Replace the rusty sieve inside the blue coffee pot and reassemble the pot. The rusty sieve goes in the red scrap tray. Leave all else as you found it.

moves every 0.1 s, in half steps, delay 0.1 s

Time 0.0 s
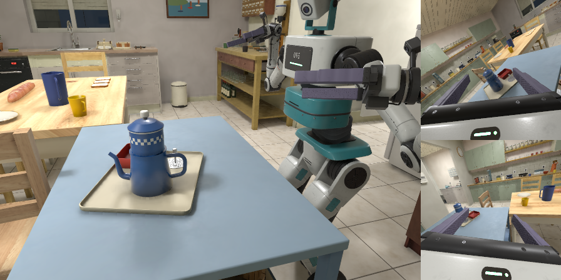C522 R528512604419518444451531581128e589573653 L550528403409508541540541582128e642576418

hold
L489508505500496500500
L476520513500490503500
L456536525501484506500
L437548534501478508500
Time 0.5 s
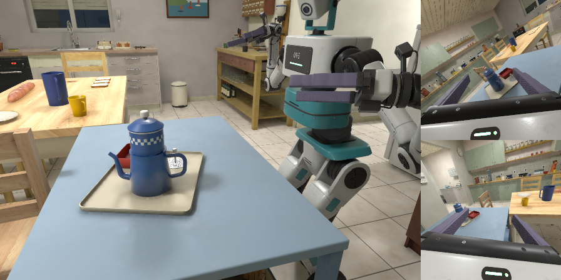C522 R528512604419518444451531581128e589573653 L544532406406506534534541585128e643581423

L426550539500472510500
L420548541502468511500
L416540539502466511500
L415532538502466511500e474542565
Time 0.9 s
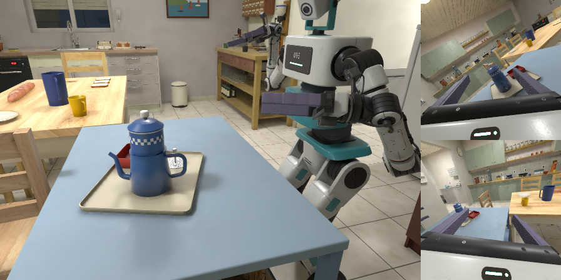C522 R528512604419518444451531581128e589573653 L527543415401498512510542590128e642592439

L416522536502466511500e445546571
L417510532502466511500e412550590
L418500530505470503500e380542594
L419496531510478490500
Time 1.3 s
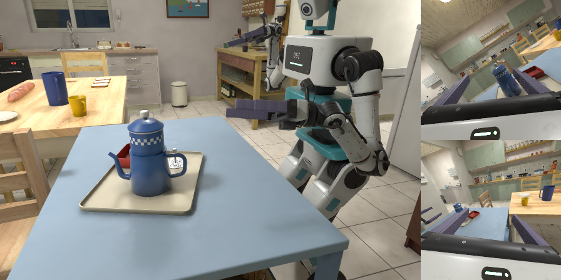C522 R528512604419519444451531581128e589573653 L511545421401490490487541590128e631600452

L422490528515484479500
L424486525520488472500
L425478520521488471500e336452531
L427468517519488469500e337430534
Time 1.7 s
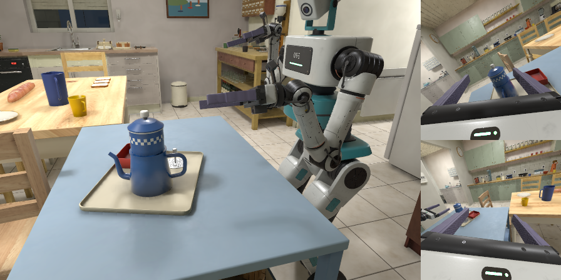C522 R528512604419518444451531581128e589573653 L491542428403511477481531593128e589598467

L430458519519490469500e351412517
L432450516520490472500e371402499
L445452512516490477500e401408494
L461462510510492482500
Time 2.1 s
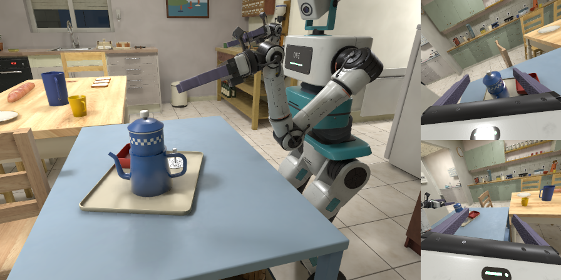C522 R528512604419518444451531581128e589573653 L478533431409532473480523595128e566583469

L478476504507496490500
L493490500
hold
hold
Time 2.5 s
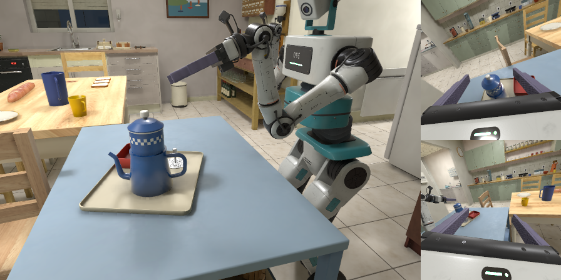C522 R528512604419518444451531581128e589573653 L474529432412539472478520596128e557572468

L498500499500500500460
L490504493503500495460
L482510485507502490460e482474505
L472518478512504484500e471456506
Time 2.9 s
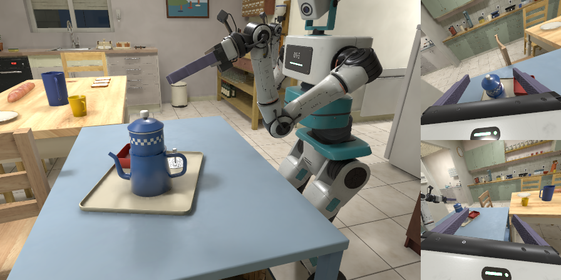C522 R528512604419518444451531581128e589573653 L472530431413542473479519596118e556571468

L464522475516504477460
L459526471518502474464
L457526467518502474500
L459524468517504475500
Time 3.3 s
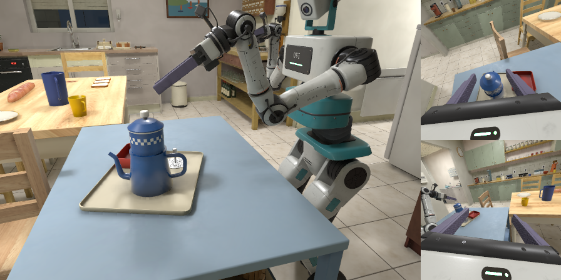C522 R528512604419518444451531581128e589573653 L463535424423561483485508599085e548555464

L465520470516504477500
L472516478513502482500
L482510485508500489500
L491506491
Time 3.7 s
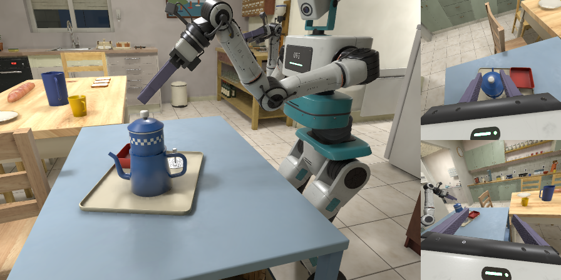C522 R528512604419518444451531581128e589573653 L457539419432573492488500599052e545543457

L497502498500500500500
L500500500
hold
L500504500
L500518500
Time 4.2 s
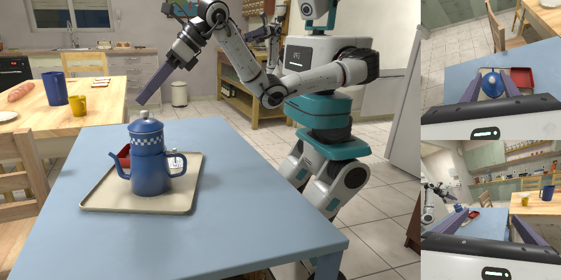C522 R528512604419518444451531581128e589573653 L456539419432573492488500599052e545542457

L501532498
L501538498
L500534500
L499520502
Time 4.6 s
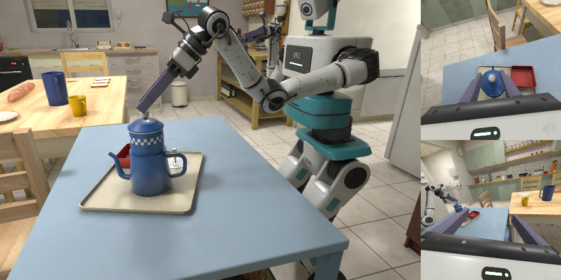C522 R528512604419518444451531581128e589573653 L456546419432573492488500599052e546548458

hold
hold
L500500500500500500460
L500500500500500500460
L500500500500500500460
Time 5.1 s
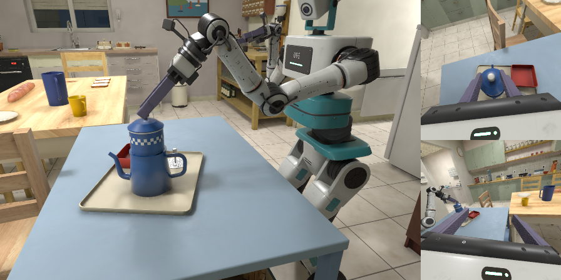C522 R528512604419518444451531581128e589573653 L456548419432573492488500599052e546549459

hold
L500500500500500500462
hold
hold
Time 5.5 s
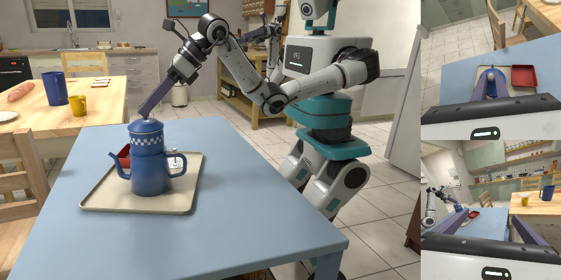C522 R528512604419518444451531581128e589573653 L456548419432573492488500599021e546549459

hold
L500486500
L500474500
L501470498
L500476500
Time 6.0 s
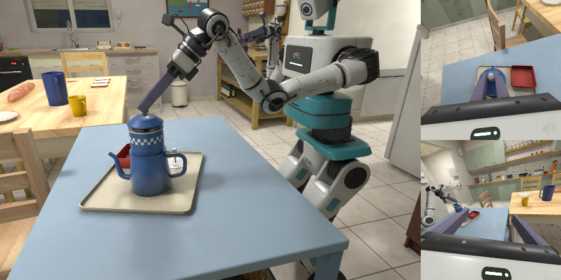C522 R528512604419518444451531581128e589573653 L456544419432573492488500599021e546546458

L500484500
hold
hold
hold
L502488490
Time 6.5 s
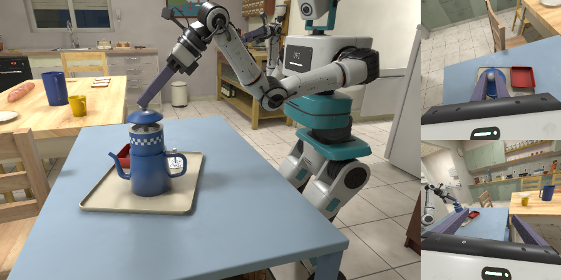C522 R528512604419518444451531581128e589573653 L456542419432573492488500599021e545544458

L506478475500498500500
L511482446500494500500
L518500419500492500500
L522512403500490500500e517498448
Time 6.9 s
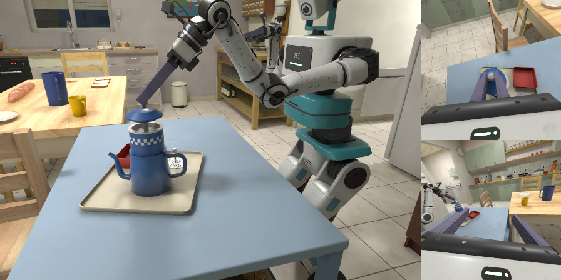C522 R528512604419518444451531581128e589573653 L458539410433573490485500599021e546540452

L521520397500488500500
L520534402499486502500
L519550411499486502500
L515570423500488500500
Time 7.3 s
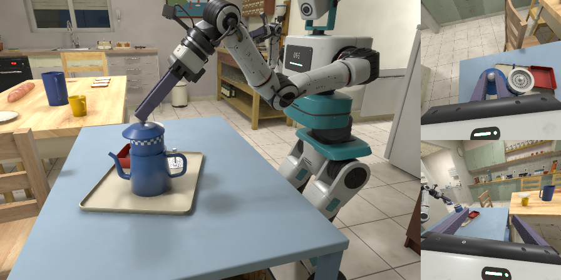C522 R528512604419518444451531581128e589573653 L462543391434573485477500597021e549540443

L514582434500488500500
L511594449498488499500
L510598458498488499500
L509600463500488500500
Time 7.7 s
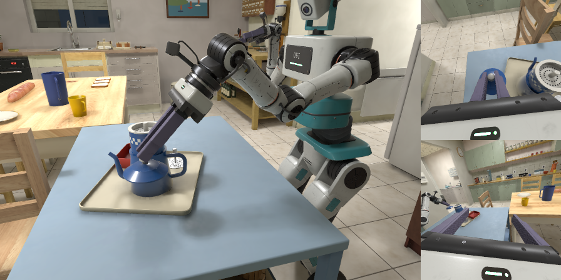C522 R528512604419518444451531581128e589573653 L465564375436573478468500595021e554551439

L508598464499488502500
L504590476499492502500
L504578488500496500500
L502556497
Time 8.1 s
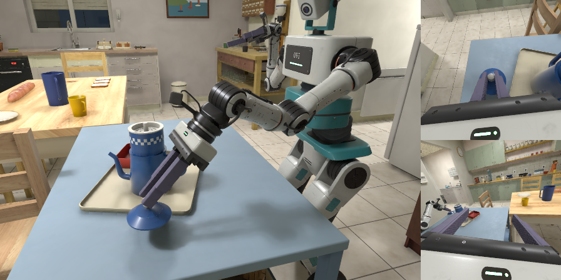C522 R528512604419518444451531581128e589573653 L467585369437573473461500592021e558560440

L501532498
L500514500
hold
hold
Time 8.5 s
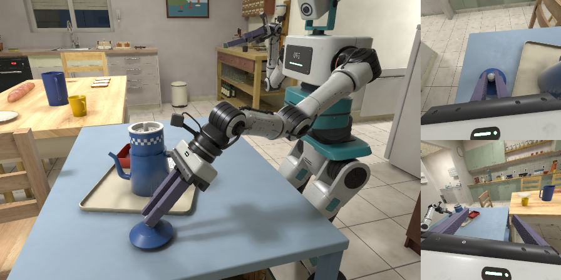C522 R528512604419518444451531581128e589573653 L467592368437573473461500592021e559562440

hold
hold
hold
L499498502
hold
hold
hold
L500500500500500500519
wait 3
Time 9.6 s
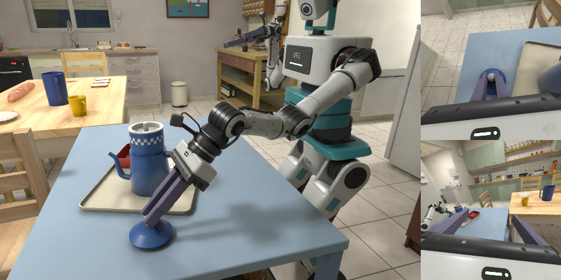C522 R528512604419518444451531581128e589573653 L467591369437573473461500592025e559562440

hold
hold
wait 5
L502502501
hold
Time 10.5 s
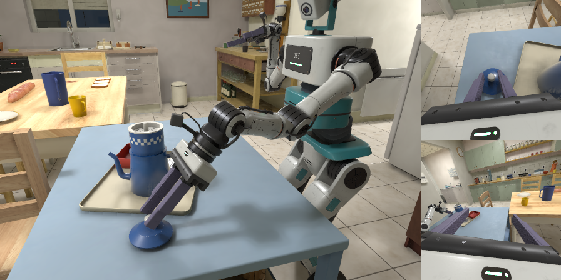C522 R528512604419518444451531581128e589573653 L467591369437573473461500592040e559562440

hold
hold
L500478500
L498454503
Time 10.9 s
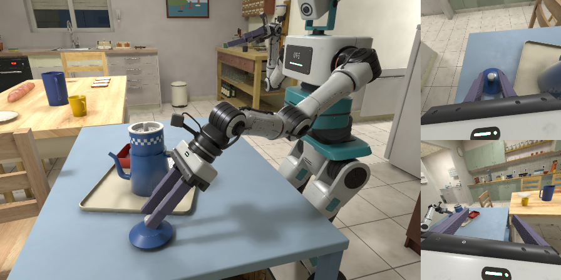C522 R528512604419518444451531581128e589573653 L467590369437573473461500592040e558561440

L495428518500504500500e491478496
L491418540500508500490
L488414555500510500500
L486418568500512500500
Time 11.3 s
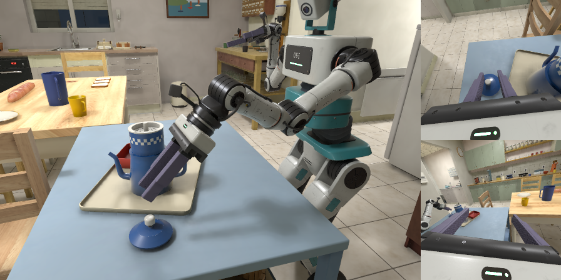C522 R528512604419518444451531581128e589573653 L465573376436573476465500594040e555557441

L484420572500512500500
L483424573501514498500
L483428576501514498500
L483432583500514500500
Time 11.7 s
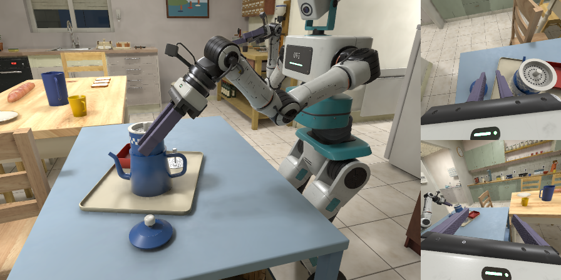C522 R528512604419518444451531581128e589573653 L462556393434573483475500597030e550550447

L480442591500514500500
L480454594500514500500
L482470585500512500500
L485486570502510501500
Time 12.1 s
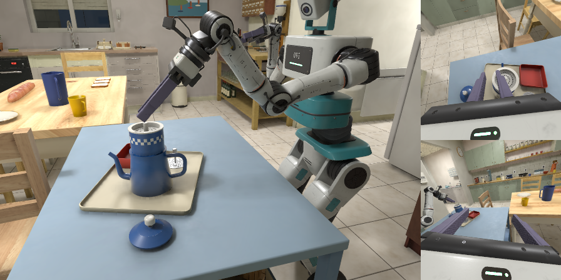C522 R528512604419518444451531581128e589573653 L458546412433573489484501599030e546546455

L491506545502508501500
L494520523
L497516508
hold
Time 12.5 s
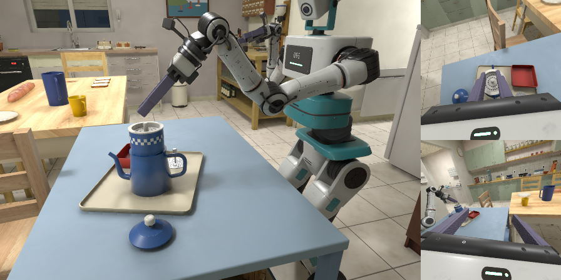C522 R528512604419518444451531581128e589573653 L456548419432573492488500599030e546549459

L500502500
L500502500
L500504500
L500514500e506514495
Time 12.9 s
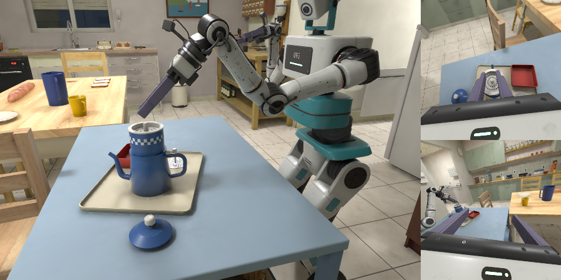C522 R528512604419518444451531581128e589573653 L456548419432573492488500599030e546549459

L500528500
L501536498
L500530500
L500518500
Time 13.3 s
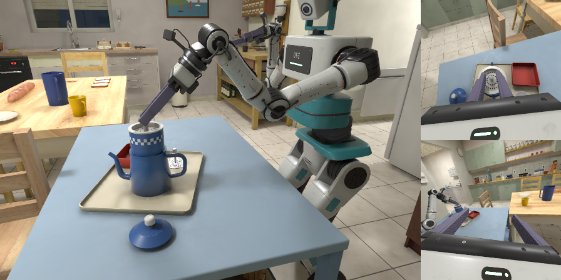C522 R528512604419518444451531581128e589573653 L456554419432573492488500599030e548553459

hold
hold
L500500500500500500470
hold
hold
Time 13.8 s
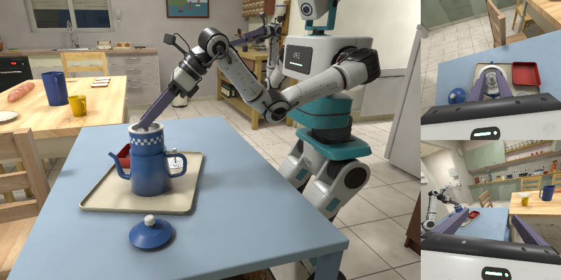C522 R528512604419518444451531581128e589573653 L456555419432573492488500599030e548555459

hold
hold
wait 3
L502480501
L503458500
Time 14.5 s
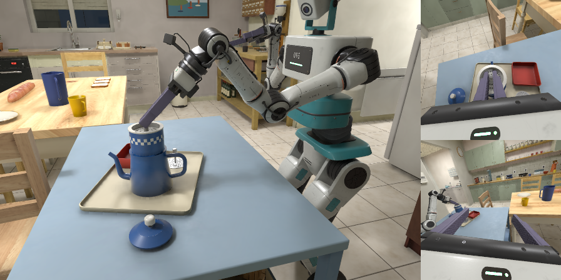C522 R528512604419518444451531581128e589573653 L456555419432573492488500599012e548555459

L515450493500498500500
L532456486500496500500
L556472473500494500500e501502498
L577494464500492500500e502514518
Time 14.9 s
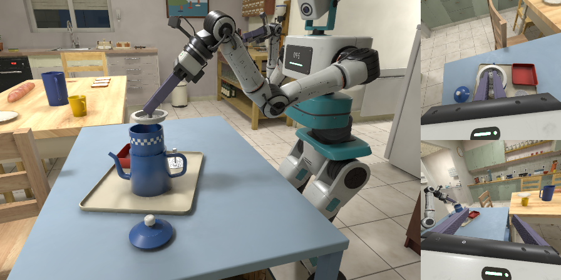C522 R528512604419518444451531581128e589573653 L463545416432573490485500599012e547550458

L589518460501488498500e506528523
L592532460500486497500e508534523
L584550461500488497500e513540524
L577566464501488498500
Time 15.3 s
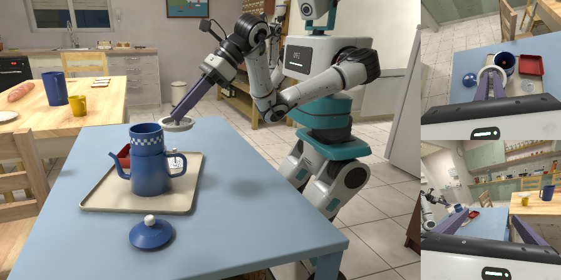C522 R528512604419518444451531581128e589573653 L480549408433572484477500597012e548556462

L569580468501488498500
L560586471500488497500
L554588475500488497500
L553590476500488500500
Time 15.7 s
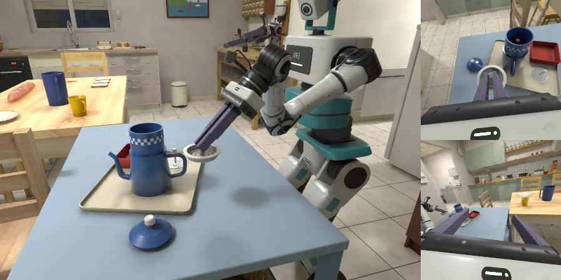C522 R528512604419518444451531581128e589573653 L496569401435573478468500595012e556572467

L552590475500488500500e547560521
L549588476500490500500e554560514
L533582484501492498500e551550514
L519574491
